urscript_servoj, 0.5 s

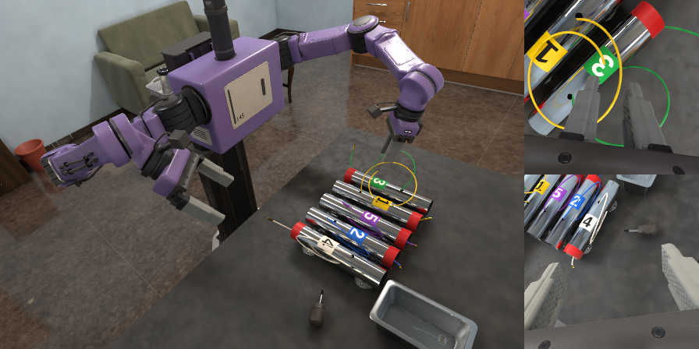R joints 100 111 109 123 93 86 -44, 411 -393 308, 58 40 -71, 57 -82 0, 94. L joints 105 21 75 70 86 107 -134, 555 76 159, -19 -13 -97, -57 82 0, 26. Torso joints 695. Base. Camera 801 -639 737, -55 52 -65, 76 64 -13
servoj([1.7434, 1.9346, 1.9010, 2.1554, 1.6206, 1.5003, -0.7671]) # right
rq_move(0) # right
servoj([1.8367, 0.3724, 1.3019, 1.2189, 1.5022, 1.8685, -2.3392]) # left
rq_move(184) # left
set_torso([0.695])
set_base([0.000, 0.000, 0.0000])

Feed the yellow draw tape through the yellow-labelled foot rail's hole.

servoj([1.7932, 0.3536, 1.2540, 1.1876, 1.4818, 1.8490, -2.5848]) # left
set_base([0.000, 0.000, 0.0001])
